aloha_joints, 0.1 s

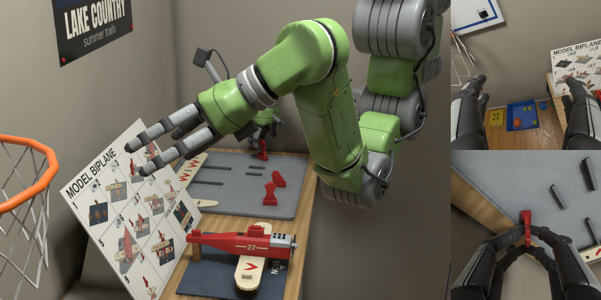R joints 20 0 35 68 32 -107 -49, 541 -379 53, 22 -12 -97, 47 88 0, 0, tips 19 -6 146, 18 10 147, -18 4 145, -18 -5 145. L joints 78 -12 64 99 105 -141 100, 339 544 410, 78 21 -58, 8 -97 -24, 126, tips 18 74 147, 18 -74 147, -18 -74 147, -18 74 147. Torso joints 783. Base. Camera -54 1204 715, 38 -85 -37, -91 -40 -2
[1.369, -0.212, 1.111, 1.730, 1.828, -2.454, 1.741, 1.00, 0.018, 0.074, 0.147, 0.018, -0.074, 0.147, -0.018, -0.074, 0.147, -0.018, 0.074, 0.147, 0.357, -0.001, 0.608, 1.189, 0.557, -1.865, -0.849, 0.00, 0.019, -0.006, 0.146, 0.018, 0.010, 0.147, -0.018, 0.004, 0.145, -0.018, -0.005, 0.145, 0.783, 0.000, 0.000, 0.000]

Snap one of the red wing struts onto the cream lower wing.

[1.371, -0.212, 1.111, 1.729, 1.830, -2.454, 1.740, 1.00, 0.018, 0.074, 0.147, 0.018, -0.074, 0.147, -0.018, -0.074, 0.147, -0.018, 0.074, 0.147, 0.351, -0.059, 0.685, 1.258, 0.605, -1.946, -0.820, 0.00, 0.019, 0.026, 0.124, 0.018, -0.036, 0.110, -0.018, -0.035, 0.113, -0.018, 0.035, 0.112, 0.784, 0.000, 0.000, 0.000]
